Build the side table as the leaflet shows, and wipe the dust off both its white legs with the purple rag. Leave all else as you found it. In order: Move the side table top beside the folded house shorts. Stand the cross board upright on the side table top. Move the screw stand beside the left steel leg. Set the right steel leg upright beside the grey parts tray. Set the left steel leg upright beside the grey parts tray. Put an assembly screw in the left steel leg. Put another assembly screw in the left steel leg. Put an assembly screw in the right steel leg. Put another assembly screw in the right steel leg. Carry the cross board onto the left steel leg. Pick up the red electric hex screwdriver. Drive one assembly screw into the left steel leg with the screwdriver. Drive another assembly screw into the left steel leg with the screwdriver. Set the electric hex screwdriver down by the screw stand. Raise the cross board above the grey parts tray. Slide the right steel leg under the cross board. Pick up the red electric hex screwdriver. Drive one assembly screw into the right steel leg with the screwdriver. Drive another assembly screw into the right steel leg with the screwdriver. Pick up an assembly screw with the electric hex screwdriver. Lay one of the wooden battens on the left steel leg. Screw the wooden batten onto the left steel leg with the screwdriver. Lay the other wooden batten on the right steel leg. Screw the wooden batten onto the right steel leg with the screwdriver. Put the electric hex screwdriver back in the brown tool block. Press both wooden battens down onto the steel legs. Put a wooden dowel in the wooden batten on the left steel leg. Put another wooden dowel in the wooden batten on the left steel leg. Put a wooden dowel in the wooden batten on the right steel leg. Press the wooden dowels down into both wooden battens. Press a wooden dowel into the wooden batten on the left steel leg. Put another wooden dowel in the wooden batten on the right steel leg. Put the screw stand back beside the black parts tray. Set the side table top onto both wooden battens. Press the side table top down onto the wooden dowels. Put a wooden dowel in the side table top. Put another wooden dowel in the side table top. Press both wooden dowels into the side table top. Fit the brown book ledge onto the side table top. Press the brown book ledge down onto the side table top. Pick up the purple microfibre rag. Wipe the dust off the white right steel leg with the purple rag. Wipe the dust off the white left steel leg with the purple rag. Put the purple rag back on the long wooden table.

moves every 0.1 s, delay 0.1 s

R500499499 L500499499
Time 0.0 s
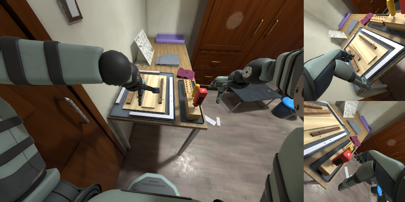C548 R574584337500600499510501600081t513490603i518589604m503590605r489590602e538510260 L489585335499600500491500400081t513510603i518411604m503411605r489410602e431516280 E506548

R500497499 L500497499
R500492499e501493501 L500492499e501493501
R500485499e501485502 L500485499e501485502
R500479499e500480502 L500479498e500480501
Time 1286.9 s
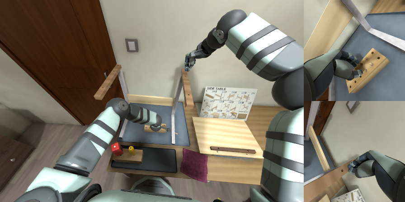C548 R549574374499600500473500596000t512535603i520541605m505543605r492535550e576534287 L512683349500600500492500400018t513476604i520445605m506445605r492466555e466582312 E506548

hold
hold
hold
hold
hold
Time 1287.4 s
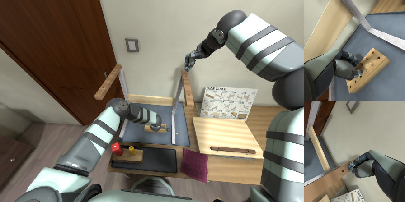C548 R549574374500600500473500596000t512535603i520541605m505543605r492535550e577534287 L512683349500600500492500400018t513476604i520445605m506445605r492466555e467582312 E506548

hold
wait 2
R498500498 L498499499
R497500498
hold
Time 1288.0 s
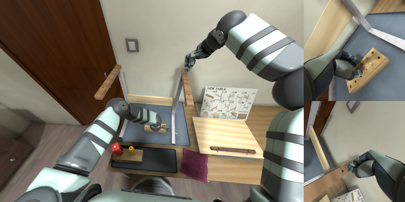C548 R549574374499600500473500596000t512535603i520541605m505543605r492535550e576534287 L512683349500600500492500400018t513476604i520445605m506445605r492466555e466582312 E506548

hold
hold
L499501499
L499503499
L499507498
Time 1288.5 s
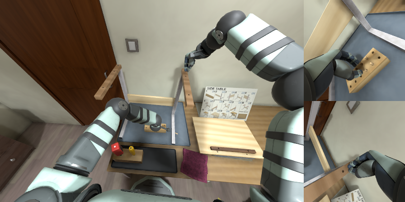C548 R548574374500600500473500596000t512535603i520541605m505543605r492535550e576534287 L512683349500600500492500400018t513476604i520445605m506445605r492466555e466582312 E506548

L499510498
L499511498
L499511498
L500509499
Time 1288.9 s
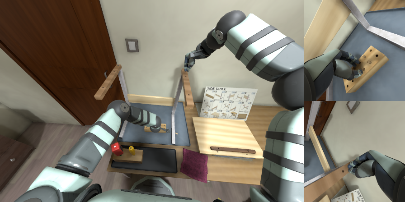C548 R548574374500600500473500596000t512535603i520541605m505543605r492535550e576534287 L512687349500600500492500400018t513476604i520445605m506445605r492466555e467585312 E506548

L500508499
L499505499
L499502499
L499500499
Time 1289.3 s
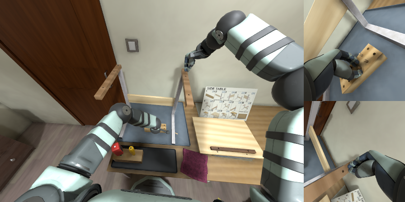C548 R548574374500600500473500596000t512535603i520541605m505543605r492535550e576534287 L512691349500600500492500400018t513476604i520445605m506445605r492466555e468588311 E506548

L499500499
hold
hold
Lt500499500i500502500m500502500
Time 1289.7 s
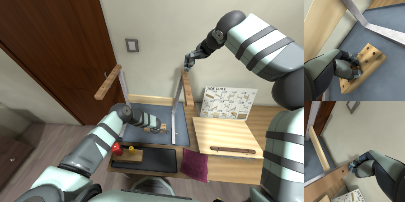C548 R548574374500600500473500596000t512535603i520541605m505543605r492535550e576534287 L512691349500600500492500400018t513476604i520445605m506445605r492466555e468588311 E506548

Lt500496500i500505500m500505500
Li500505500m500505500
Lt500496500i500506500m500505500
Lt500496500m500504500
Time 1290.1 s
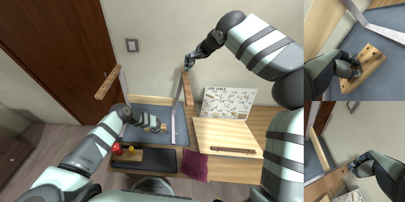C548 R548574374500600500473500596000t512535603i520541605m505543605r492535550e576534287 L512691349500600500492500400011t513473604i520449606m506449605r492466555e468588311 E506548

Lt500496500
Lt500498499i499503499m500502499
Lt501494498i499504498m499504498r500500498
Lt500501500i500501500m500501500r500501500
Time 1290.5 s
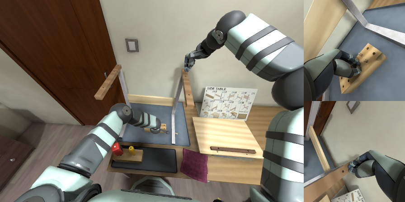C548 R548574374500600500473500596000t512535603i520541605m505543605r492535550e576534287 L512691349500600500492500400003t513469604i520454605m506453605r492466555e468588311 E506548

Lt500497500i500501500m500502500
Lt500493498i499503499m500503499r500500499
Lt501491497r500500497
Lt500495498
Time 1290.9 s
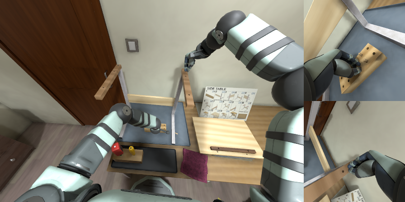C548 R548574374500600500473500596000t512535603i520541605m505543605r492535550e576534287 L512691349500600500492500400001t513468604i520454605m505454605r492467555e468588311 E506548

L499499499r500500498
Lt500495499r500500498
Lr500500498
Lt501494498i499504499r500500498
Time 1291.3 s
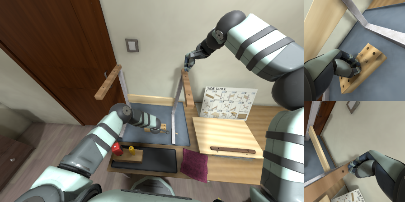C548 R548574374500600500473500596000t512535603i520541605m505543605r492535550e576534287 L512691349500600500492500400000t513467604i520455605m505455605r492467551e468588311 E506548

Li499503499r500499498
Lt501496498
Lt500497499m500502499r500499499
Lt500496499r500499500
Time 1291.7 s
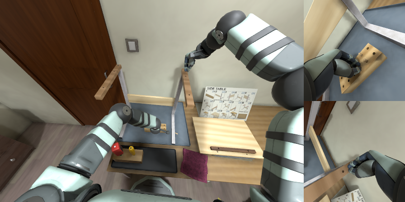C548 R548574374500600500473500596000t512535603i520541605m505543605r492535550e576534287 L512691349500600500492500400000t513467604i519455605m505455605r492466549e468588311 E506548

Lt500494498i500503499m500503499
Lt501493498r500499499
hold
L499498499t501495499
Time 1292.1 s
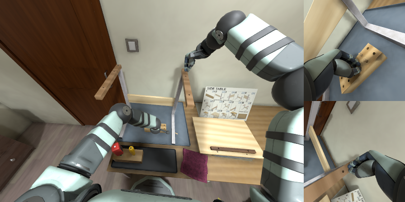C548 R548574374500600500473500596000t512535603i520541605m505543605r492535550e576534287 L512691349500600500492500400000t513467604i520455605m505455605r492465548e468588311 E506548

L499494499t500496499m500502499
L499488499t500497499i499502499r500500501e496495502
L499486499t500498499m500501499
R499499498 L500486499r500501502
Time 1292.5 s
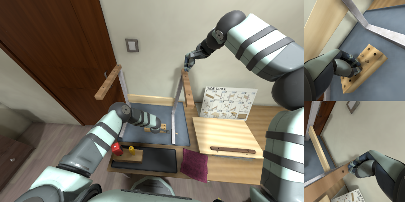C548 R548574374499600500473500596000t512535603i520541605m505543605r492535550e576534287 L511688349500600500493500400000t513468604i520455605m506455605r492464548e466585312 E506548

L500486498i500502500
L499486499t500496499
L499491499t500494498i499503499m500502499
Lr500499499
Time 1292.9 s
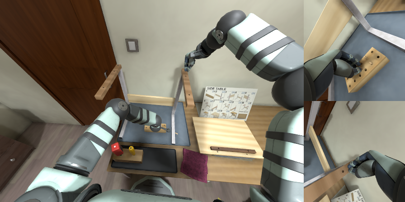C548 R548574374500600500473500596000t512535603i520541605m505543605r492535550e576534287 L512682349500600500492500400000t513468604i520455605m506455605r492465550e466581312 E506548

Lt500496499
hold
hold
hold
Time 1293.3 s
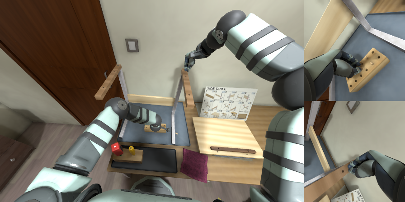C548 R548574374500600500473500596000t512535603i520541605m505543605r492535550e576534287 L512682349500600500492500400000t513468604i520455605m506455605r492464549e466581312 E506548

Li500502500
Lm499501500r500501501
Lt500497499
hold
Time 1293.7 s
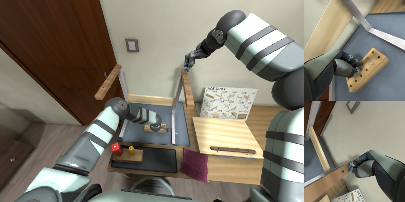C548 R548574374500600500473500596000t512535603i520541605m505543605r492535550e576534287 L512682349500600500492500400000t513468604i520454606m505455605r492465549e466581312 E506548

Lr500500501
Rt501497501i501506501m500498499
Rt501485503i501519503m499491487r500500501
Rt499469503i498534503m499489471r500499503
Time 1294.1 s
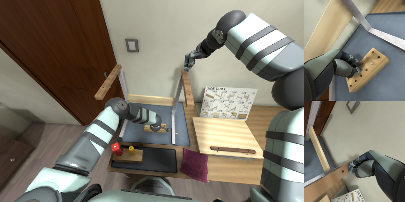C548 R548574374500600500473500596000t512535604i520542605m505543605r492535550e576534287 L512682349500600500492500400000t513468604i520455606m505455605r492465550e466581312 E506548

Rt500464500i495536499m500494466r500499504
Rt501471497i495527496m501503473r500499504
Rt501481497i495516496
Ri496510497r500500501
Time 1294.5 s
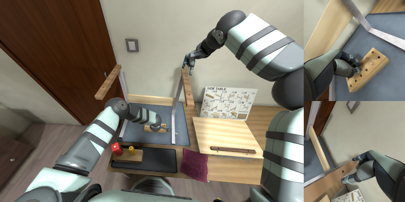C548 R548574374500600500473500596044t512500606i516579607m504534568r492534554e576534287 L512682349500600500492500400000t513468604i520455606m505455605r492465551e466581312 E506548

Rm500501498
hold
R500499498t500503501i500498501 Lt500498500r500500501
R503499496t500507501i500494501 L499495500t500499500i499501499
